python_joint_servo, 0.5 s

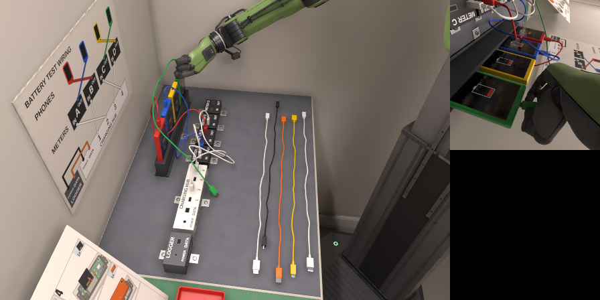R joints -15 52 35 49 -21, 331 -680 164, 64 -65 -41, 71 70 0, 0, tips 12 40 103, 18 60 107, 6 44 63, -10 43 56. Torso joints 927. Base. Camera 743 207 824, -38 -57 -73, -83 56 0
arm.servo_j([-0.264, 0.911, 0.608, 0.847, -0.358])
arm.gripper.move(0.000)
arm.move_thumb(0.012, 0.040, 0.103)
arm.move_index(0.018, 0.060, 0.107)
arm.move_middle(0.006, 0.044, 0.063)
arm.move_ring(-0.010, 0.043, 0.056)
torso.move(0.927)
base.move(0.000, 0.000, 0.000)

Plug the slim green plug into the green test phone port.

arm.servo_j([-0.301, 0.933, 0.666, 0.797, -0.324])
arm.move_thumb(0.016, 0.035, 0.105)
arm.move_index(0.019, 0.059, 0.106)
arm.move_middle(0.006, 0.043, 0.072)
arm.move_ring(-0.010, 0.041, 0.064)
base.move(0.000, 0.000, -0.001)
